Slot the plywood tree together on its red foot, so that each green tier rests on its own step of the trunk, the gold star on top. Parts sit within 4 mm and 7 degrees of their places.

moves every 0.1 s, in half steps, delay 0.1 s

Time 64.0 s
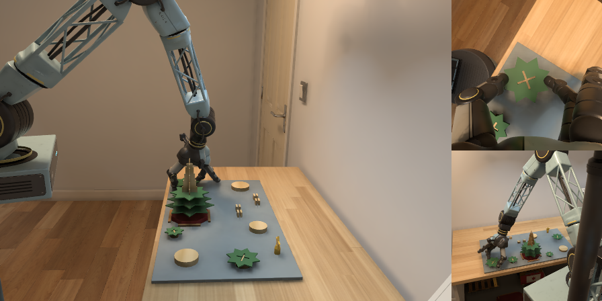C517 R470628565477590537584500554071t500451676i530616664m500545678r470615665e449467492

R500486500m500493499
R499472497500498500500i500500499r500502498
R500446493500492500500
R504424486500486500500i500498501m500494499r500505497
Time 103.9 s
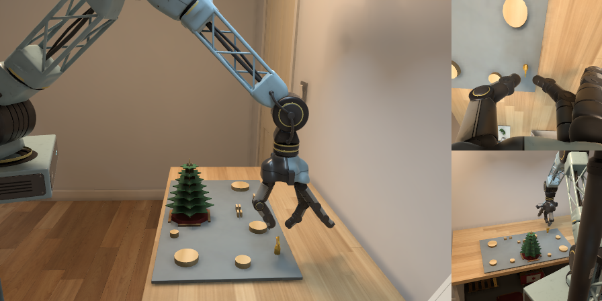C517 R540610457500600500600500509023t500475676i530615665m500522678r470616664e451468465

hold
Ri500505496
Ri500505496r500505496
Ri500505496r500505496
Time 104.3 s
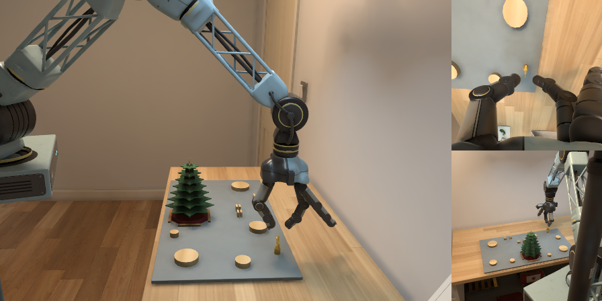C517 R540610457500600500600500509023t500475676i530621660m500522678r470621660e451468465

R498512499500498500500i500503497
R499526497
R499544497500498500500i500502498
R499554497500498500500t500501500m500498500
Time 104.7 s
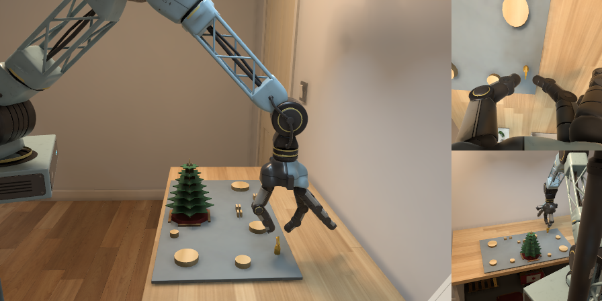C517 R540614457500600500600500510023t500475676i530624658m500522678r470623659e452469464

R498546499t500504500m500495500
R498532499
Rt500504500m500495500
R500504500t500504500m500495500
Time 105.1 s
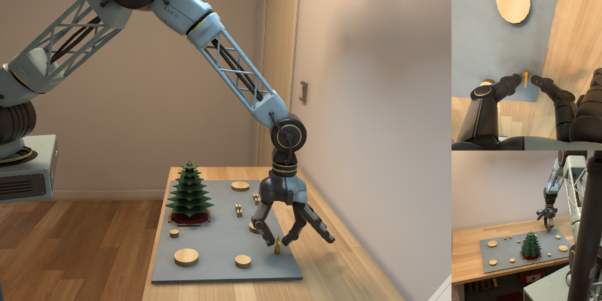C517 R540623456500600500599500510015t500479676i530625657m500517678r470623659e456474464

Rt500504500m500495500
Rt500504500m500495500
Rt500504500m500495500
Rt500504500m500495500
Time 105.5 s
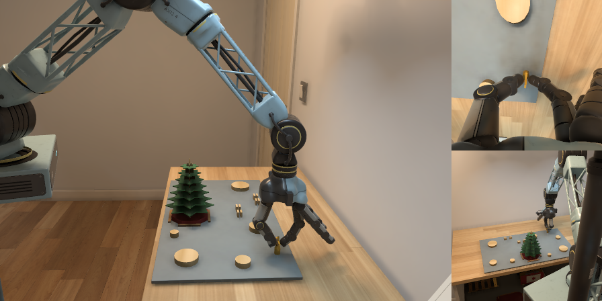C517 R540623456500600500599500510007t500483676i530625657m500512678r470623659e456474464

Rt500504500m500495500
Rt500504500
Rt500501499i500499501m500496498r500501499
Rt500504498i500494505m500492496r500499501
Rt500506497i500493506m500488494r500494505
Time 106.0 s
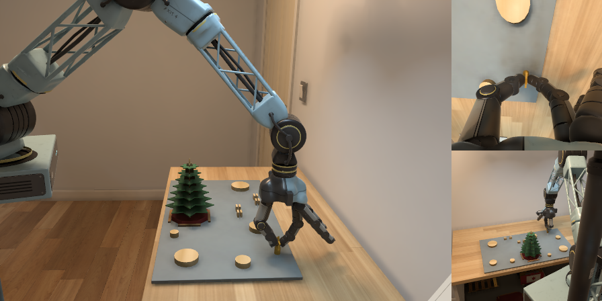C517 R540623456500600500599500510001t500485676i530624657m500509678r470622659e456474464

R500488500i500492506r500491507
R500474500t500507497i500492506r500491507
R500462500i500492506r500492506
R496454502i500492505r500492505
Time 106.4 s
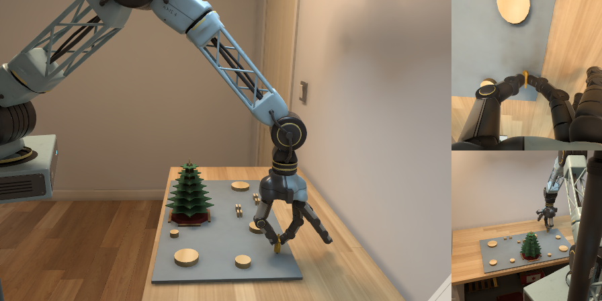C517 R540620456500600500599500510000t500486675i530616664m500508678r470615665e455473464

R482446515i500492505r500493504
R461440531i500492505r500495503
R444434544i500492505r500493504
R435432552i500492505r500493504
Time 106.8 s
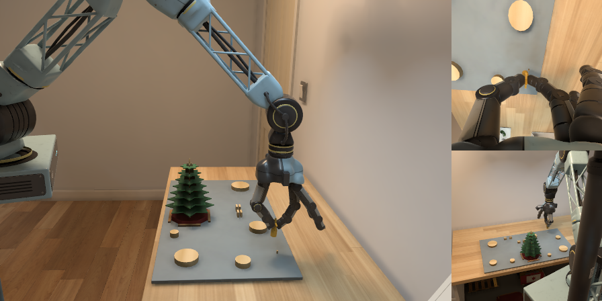C517 R536609459501600500599499510000t500486675i530606670m500508678r470606671e448465466

R430432556i500493504r500495503
R427434557499502502500r500497502
R426436559
R426438559501502503500
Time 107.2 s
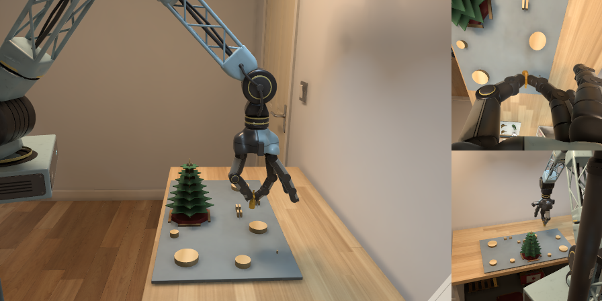C517 R522595471501600499599499510000t500486675i530598675m500508678r470600675e433452472

R426440559r500501499
R425440561
R423442561
R423444561501502503500r500498500
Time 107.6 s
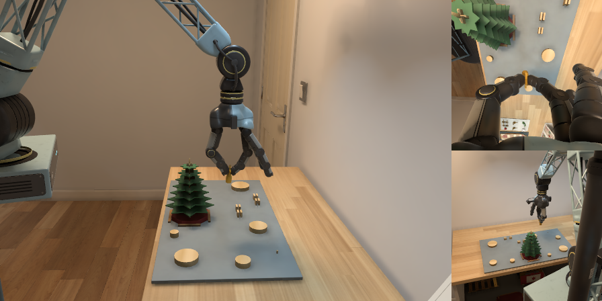C517 R506583483501600500600499509000t500486675i530597676m500508678r470600675e415441478

R423446561
R423450561r500496501
R424458562r500497502
R431472555
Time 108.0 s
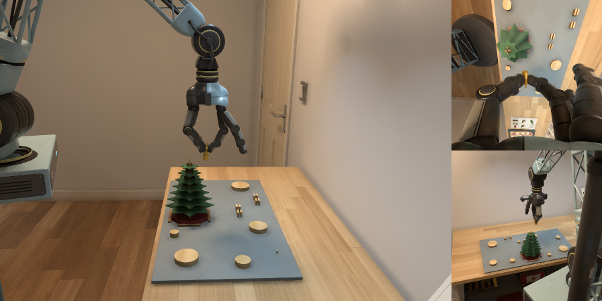C517 R490571496501600500600499508000t500486675i530597676m500508678r470597675e397434481

R452492539501502503500
R474508522
R492512509
hold
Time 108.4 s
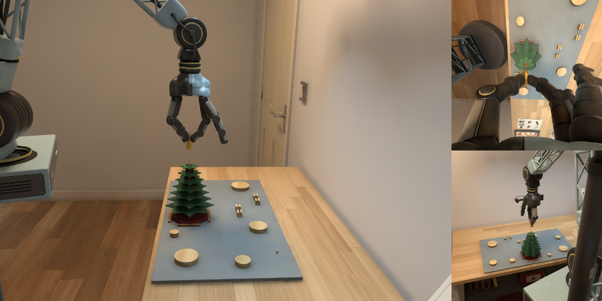C517 R479569505500600500600500507000t500486675i530597676m500508678r470595677e388431482

R500500500
hold
hold
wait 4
R500504500501500498500
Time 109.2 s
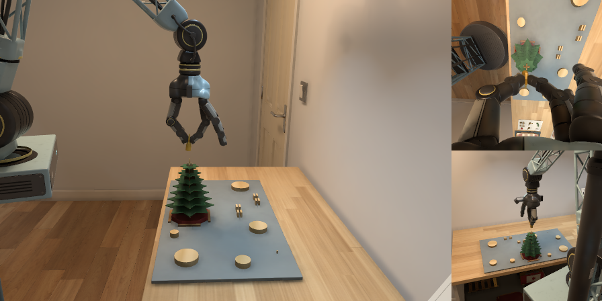C517 R479569505500600500600500507000t500486675i530597676m500508678r470595677e389431482

R498510499501502494500
R498516499502502492500
R498520499503502490500
R500524500502502492500
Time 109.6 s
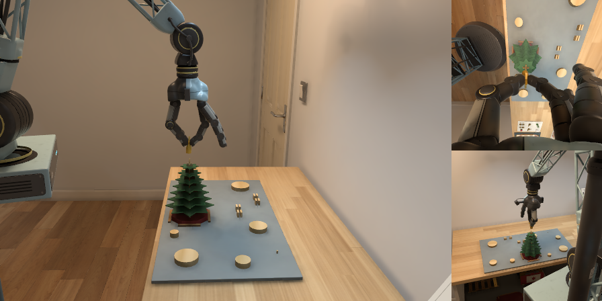C517 R479572505504600501600496506000t500486675i530597676m500508678r470595677e388431482

R500522500501502494500
R500516500
R500508500
R500504500
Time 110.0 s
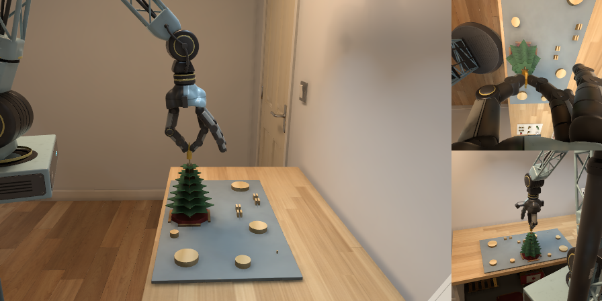C517 R479576505507600502600493505000t500486675i530597676m500508678r470595677e389431482

hold
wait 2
R500502500
R500504500
R500508500
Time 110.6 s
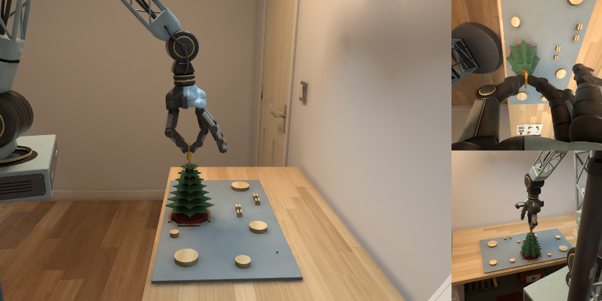C517 R479576505507600502600492505000t500486675i530597676m500508678r470595677e389432482

R500512500
R500512500
R500508500
hold
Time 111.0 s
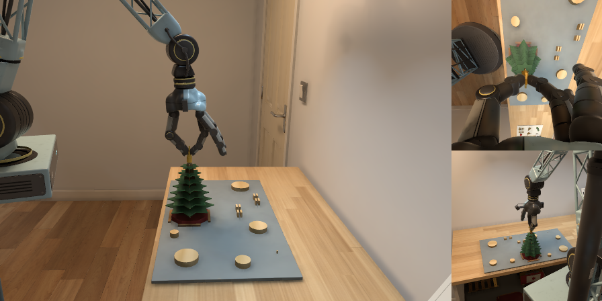C517 R479579505507600502600493505000t500486675i530597676m500508678r470595677e391432482

hold
hold
Rt500503499m500494498
Rt500499500m500499500
Rm500501500
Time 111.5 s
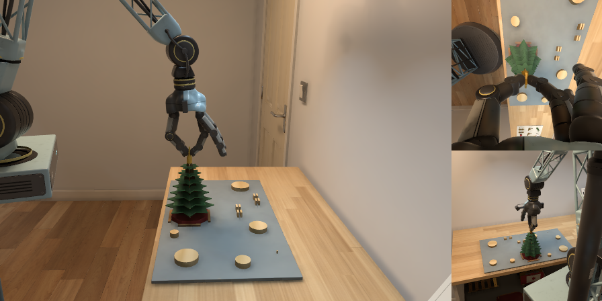C517 R479579505507600502600493505000t500486675i530597676m500509678r470595677e391432482

Rt500499500
Rt500499500m500501500
Rm500501500
Rt500495500i500502499m500505500r500502499
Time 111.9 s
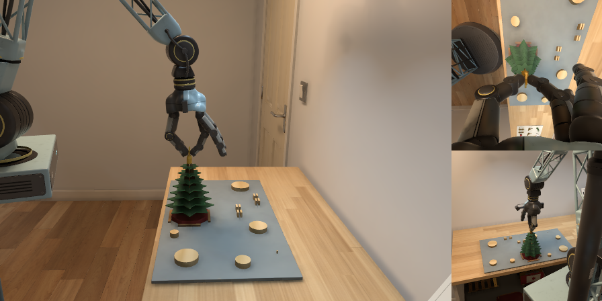C517 R479579505507600502600493505003t500484675i530597676m500510678r470595677e391432482

Rt500491500i500514492m500511500r500515491
Rt500488500i500520487m500513500r500517491
Ri500520487m500511500r500516490
Ri500514490r500515489
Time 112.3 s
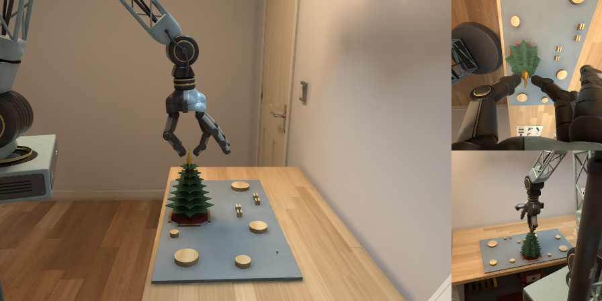C517 R479579505507600502600493505022t500475676i530612667m500521678r470610669e391432482

Rt500499500i500509493r500507494
Ri500505496r500508494
hold
Ri500502498
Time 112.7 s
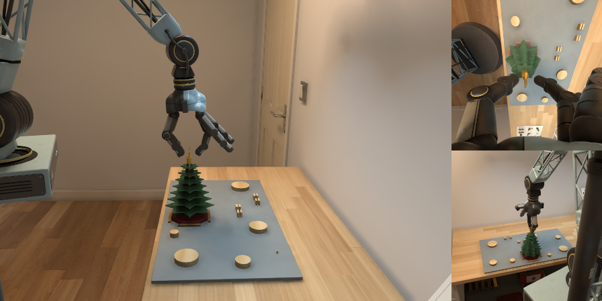C517 R479579505507600502600493505030t500472676i530623659m500525678r470616665e391432482

Rr500505496
R500496500i500502498r500505496
R500486500i500503497r500505496
R500474500
